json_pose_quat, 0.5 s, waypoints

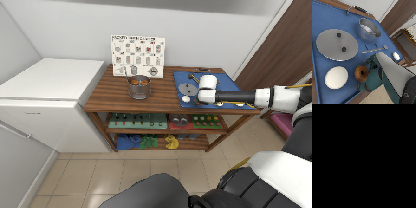R 448 -529 23, 6 8 -99, 28 -96 -6, 41, tips 15 8 124, 15 85 125, 6 43 74, -10 40 66, -21 39 59. Base. Head -25 40. Camera 135 -42 508, 60 -32 -73, -42 -91 6
{"arm": {"position": [0.448, -0.529, 0.023], "rotation": [0.037, -0.988, -0.142, -0.037], "gripper": 0.041, "thumb": [0.015, 0.008, 0.124], "index": [0.015, 0.085, 0.125], "middle": [0.006, 0.043, 0.074], "ring": [-0.010, 0.040, 0.066], "little": [-0.021, 0.039, 0.059]}, "base": [0.000, 0.000, 0.000], "head": [-0.439, 0.699]}

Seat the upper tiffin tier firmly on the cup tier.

{"arm": {"position": [0.448, -0.529, 0.022], "rotation": [0.036, -0.988, -0.142, -0.037], "gripper": 0.030, "thumb": [0.015, 0.016, 0.124], "index": [0.015, 0.076, 0.125], "little": [-0.021, 0.039, 0.060]}}
